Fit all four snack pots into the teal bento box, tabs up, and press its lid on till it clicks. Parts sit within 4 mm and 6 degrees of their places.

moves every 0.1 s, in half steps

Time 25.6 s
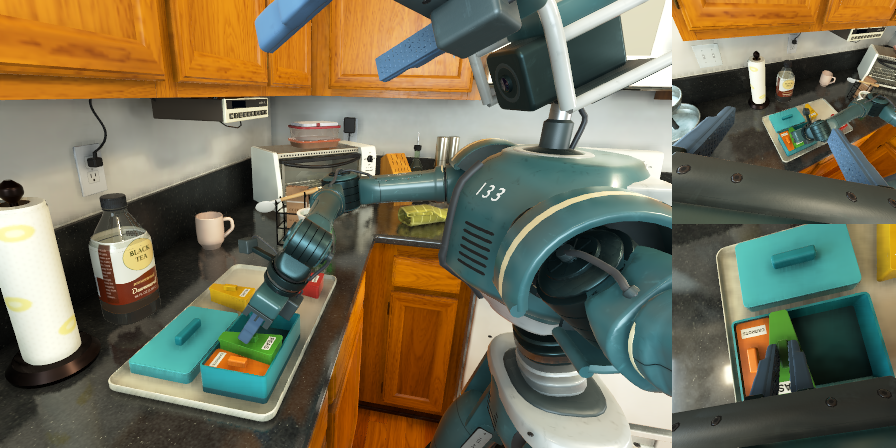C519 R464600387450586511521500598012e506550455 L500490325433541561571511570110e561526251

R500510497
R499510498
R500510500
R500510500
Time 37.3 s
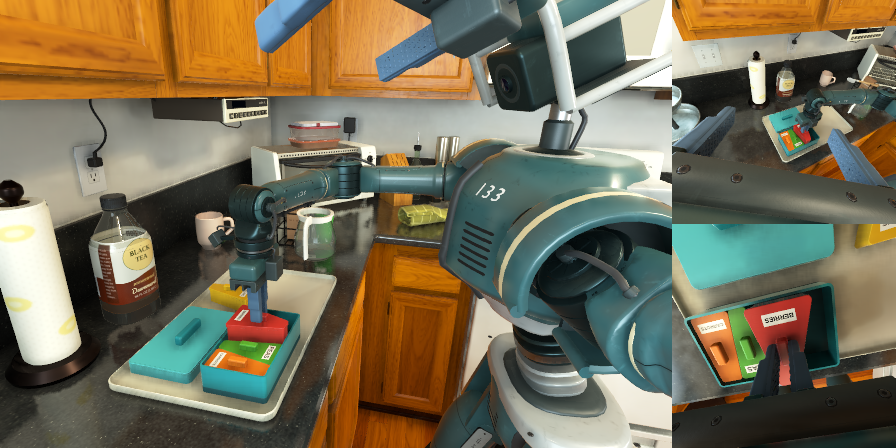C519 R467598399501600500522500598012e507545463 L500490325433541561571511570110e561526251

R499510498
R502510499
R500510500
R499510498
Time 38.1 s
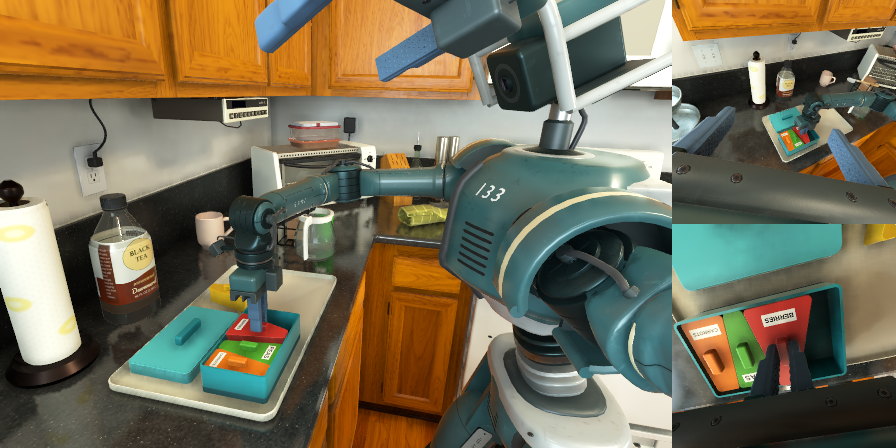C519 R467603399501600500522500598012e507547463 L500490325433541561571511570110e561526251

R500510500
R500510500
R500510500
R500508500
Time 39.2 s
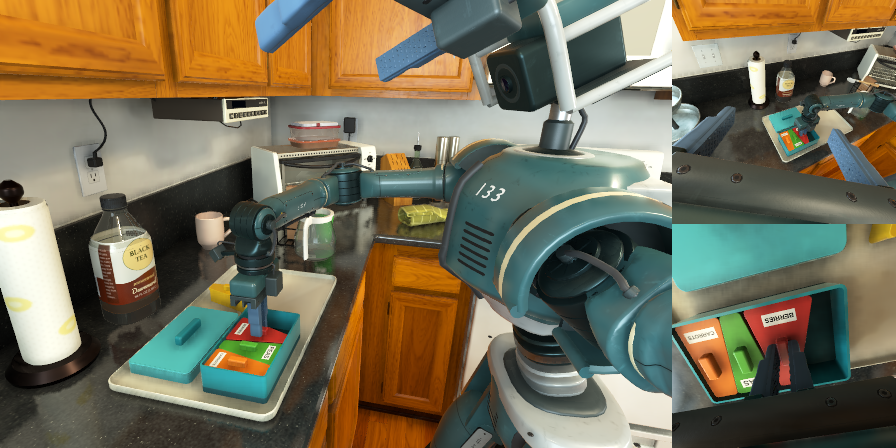C519 R467605399500600500522500598012e507548462 L500490325433541561571511570110e561526251

R500500500500500500507
hold
hold
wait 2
R500482500
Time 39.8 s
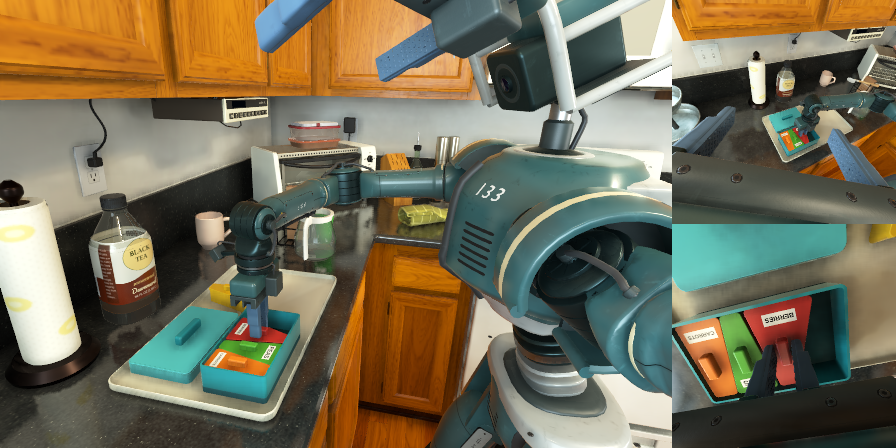C519 R467605399500600500522500598019e507548462 L500490325433541561571511570110e561526251

R500462503500500503500
R497454512500500507500
R491458524503500510516
R483464540504498515500
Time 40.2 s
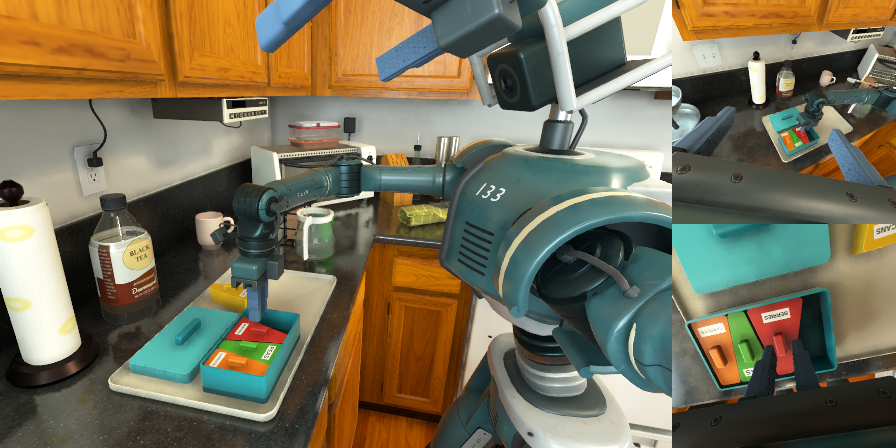C519 R467598400497600500522500598020e507543465 L500490325433541561571511570110e561526251

R478474554504498519500
R470486570505498526500
R465496581506498531500
R463500588507496532500
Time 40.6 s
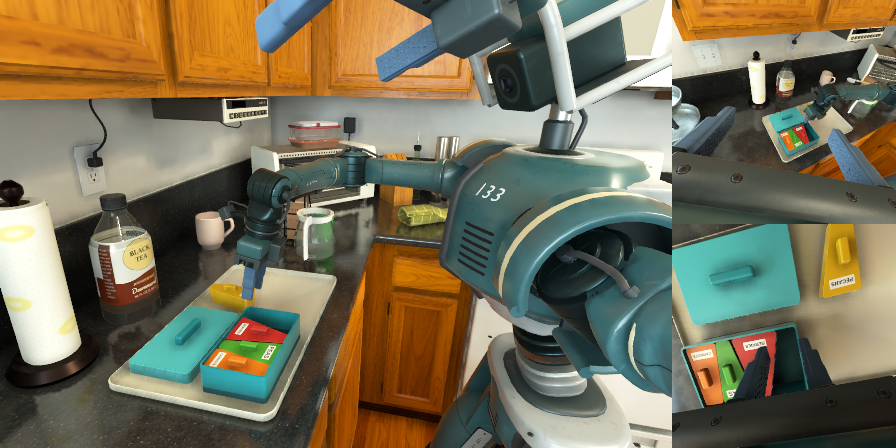C519 R460593416477597504520501598035e512541477 L500490325433541561571511570110e561526251

R461500589508496534500
R461502592507498532500
R463502588504498529500
R469500573504498522500
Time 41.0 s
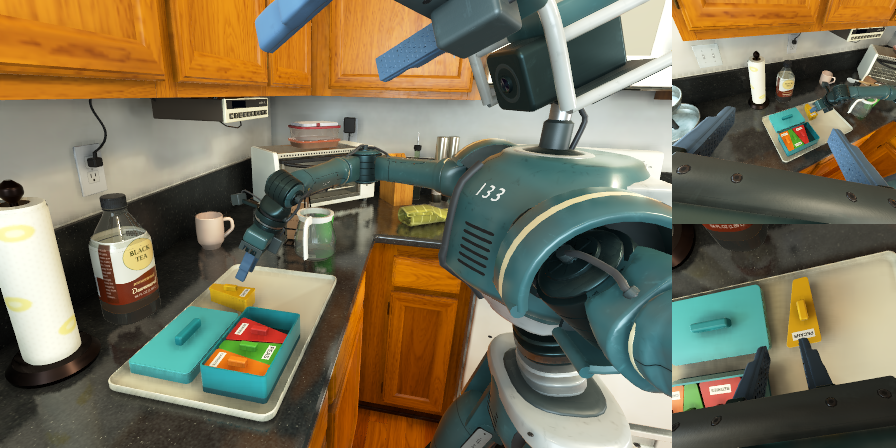C519 R453593433457590507518500598035e522542491 L500490325433541561571511570110e561526251

R479500553504498515500
R488500527
hold
hold
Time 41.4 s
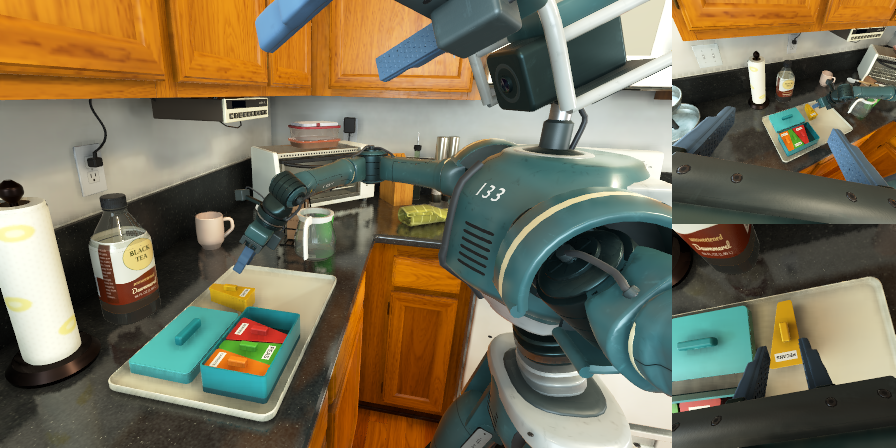C519 R449593442449586508517500599035e525543495 L500490325433541561571511570110e561526251

hold
hold
R490518503
R476538505500502500496
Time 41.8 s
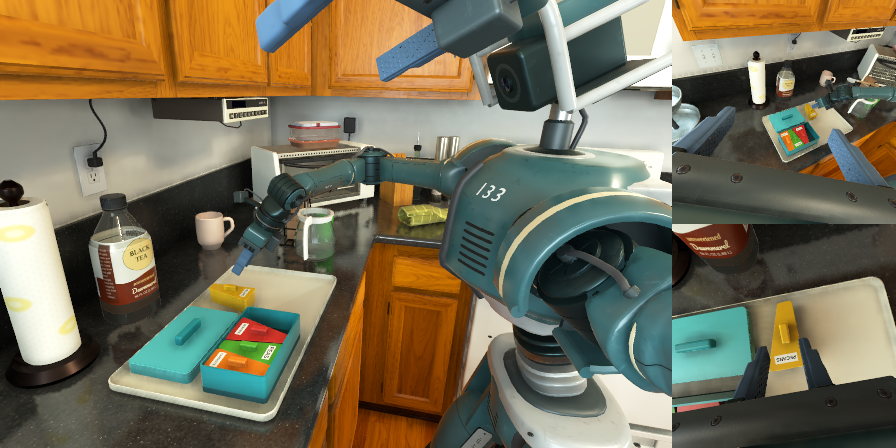C519 R447595443449586509517500599035e525543495 L500490325433541561571511570110e561526251

R469552506
R469552506500500500493e489520486
R475542506e490512487
R482530503
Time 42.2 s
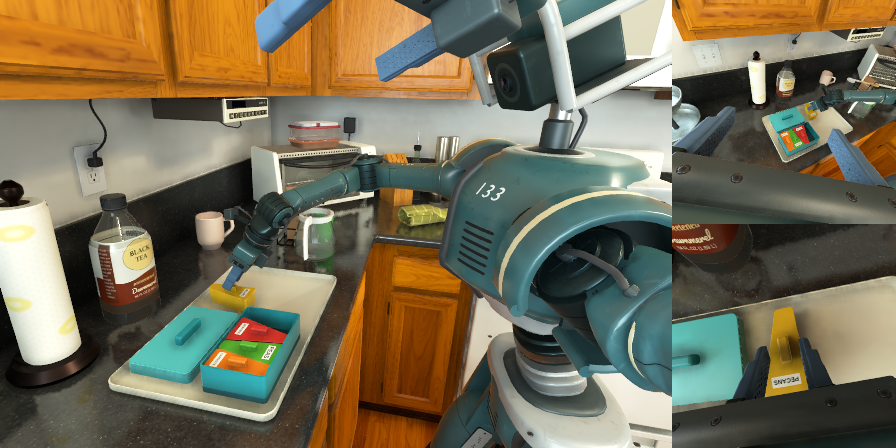C519 R441605444449586509517500598033e523547492 L500490325433541561571511570110e561526251

R491516502
hold
hold
R500500500500500500481
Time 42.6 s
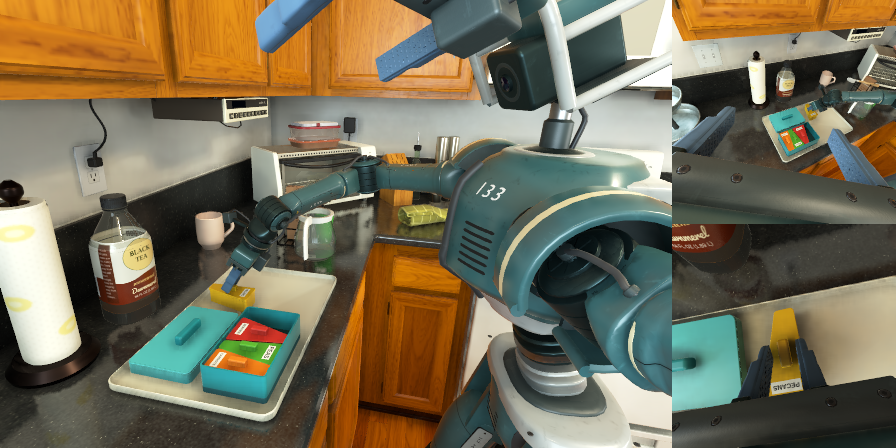C519 R441607444449586509517500598024e522548491 L500490325433541561571511570110e561526251

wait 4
R500498500500500500497
R500498500500500500497
hold
R500500500
R500496500
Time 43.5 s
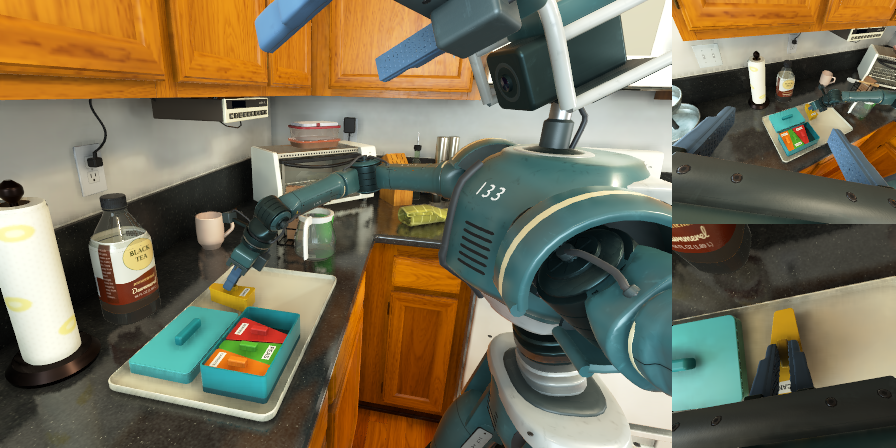C519 R441607444449586509517500598012e522548491 L500490325433541561571511570110e561526251

R500476500
R502452499
R503436498
R504432495
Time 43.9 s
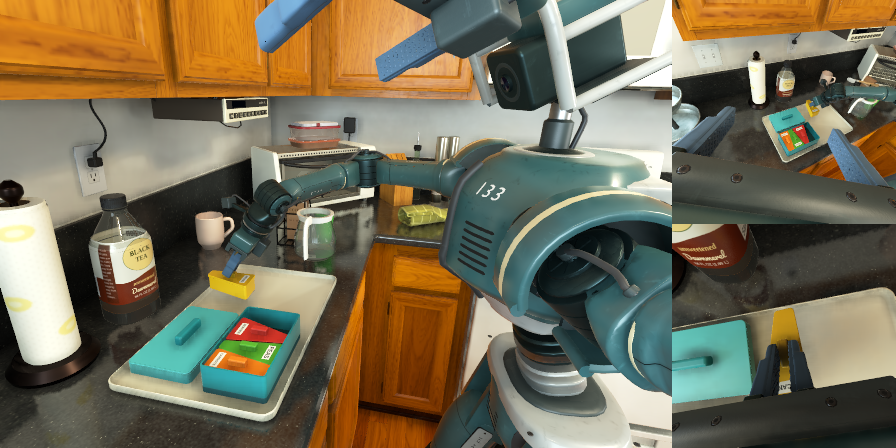C519 R441596444449586509517500598012e522544492 L500490325433541561571511570110e561526251

R512446486500502500500
R524462472
R540480453
R553492438500502500500
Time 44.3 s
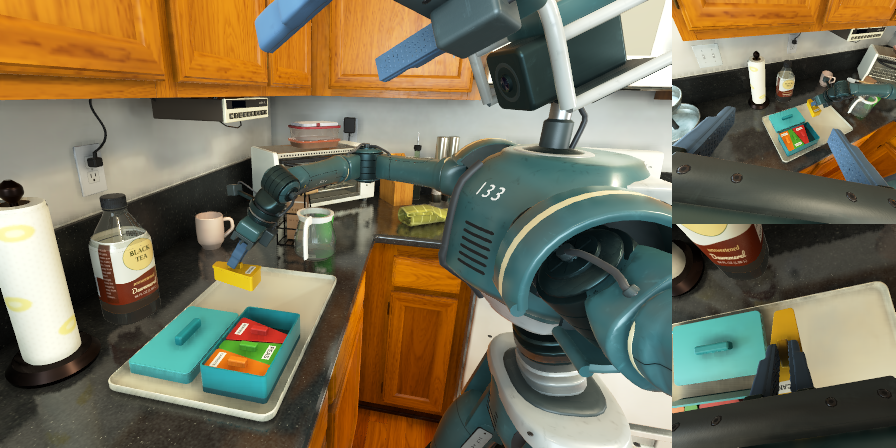C519 R448589436449586509518500598012e522541491 L500490325433541561571511570110e561526251

R562502426500504500500e480494477
R567506420502504499500
R570508420
R565508424500502500500
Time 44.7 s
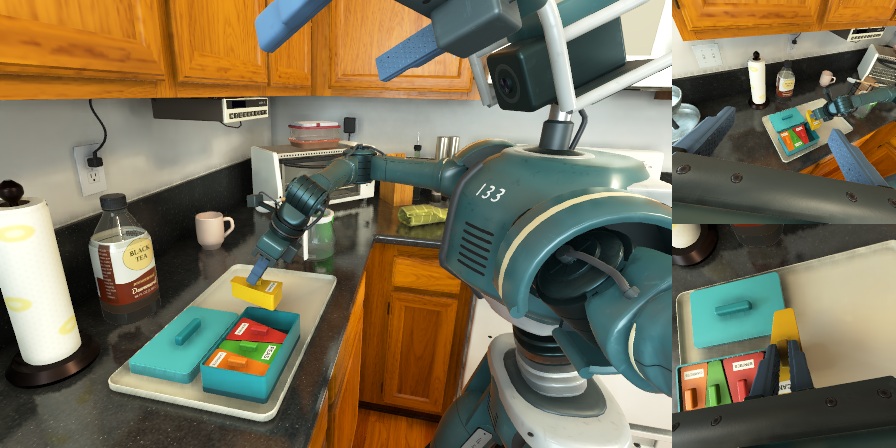C519 R462590419449585511521500598012e517540484 L500490325433541561571511570110e561526251

R553508438
R538506454500502500500
R520504477
R507502492
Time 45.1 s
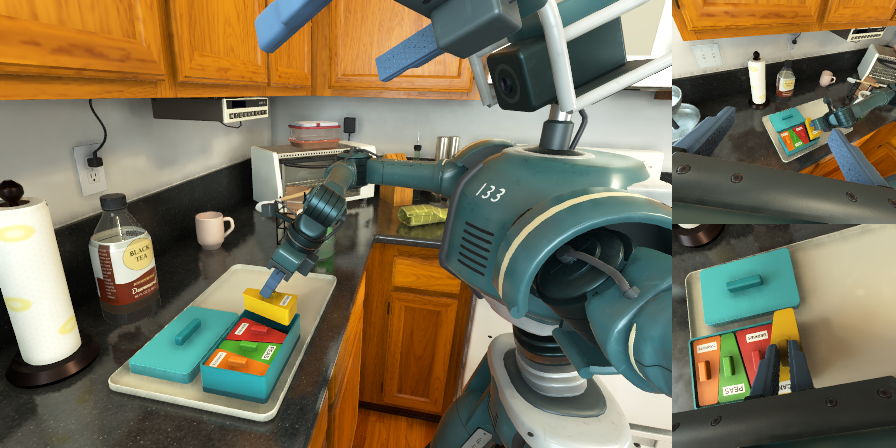C519 R469591411449585512522500598012e513542478 L500490325433541561571511570110e561526251

hold
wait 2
R500502500
R500506497
R499510496
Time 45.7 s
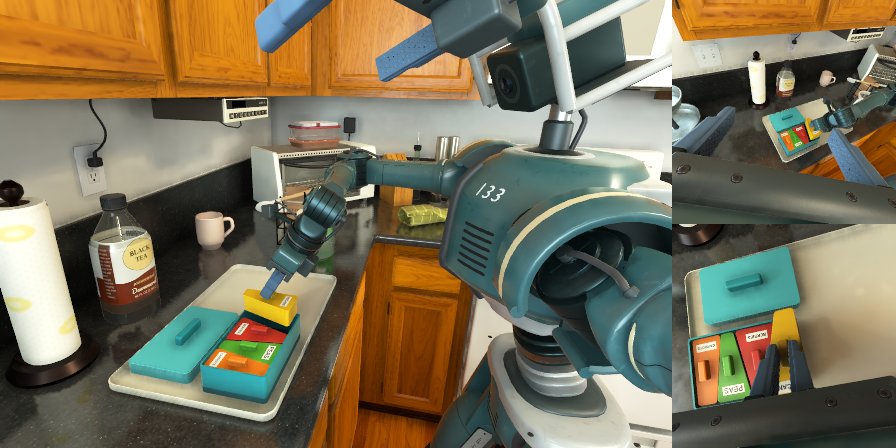C519 R469592410449585511522500598012e513542478 L500490325433541561571511570110e561526251

R500510497
R500510500
R500510500
R500512500
